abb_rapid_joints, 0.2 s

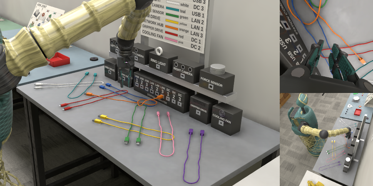R joints 117 20 44 96 -64 -51 7, 785 -39 82, 5 6 -100, -77 63 0, 26. Torso joints 644. Camera -379 -1265 751, 66 64 -39, 70 -71 1
MoveAbsJ [116.9,19.8,44.3,95.9,-64.2,-50.7,6.8], vmax, fine, tool0;
g_MoveTo 26.2;
Set_torso [643.6];

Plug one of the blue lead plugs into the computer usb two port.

MoveAbsJ [113.4,16.4,48.4,91.1,-63.5,-52.6,-5.9], vmax, fine, tool0;
